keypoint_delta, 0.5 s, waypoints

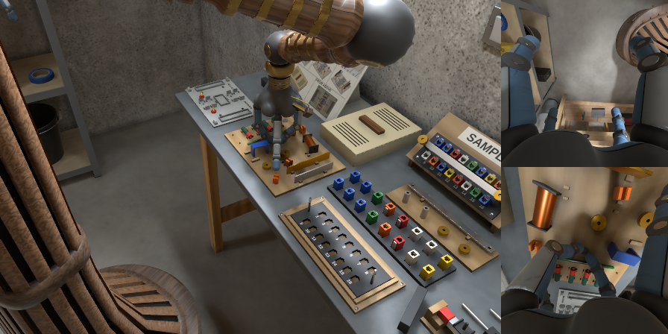R 74 761 989, 0 100 0, -100 0 6, 12, tips 0 -16 179, 144 0 159, 0 16 179, -146 0 158. L -838 511 1305, 0 100 0, 98 0 -21, 195, tips 0 110 179, 110 0 179, 0 -110 179, -110 0 179. Base. Camera 788, 0 66 75, 100 0 0

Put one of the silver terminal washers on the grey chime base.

R500501500487499500512499499t500510500i502500499m500491500r500500500 L500500500500500500500500500 B500500500
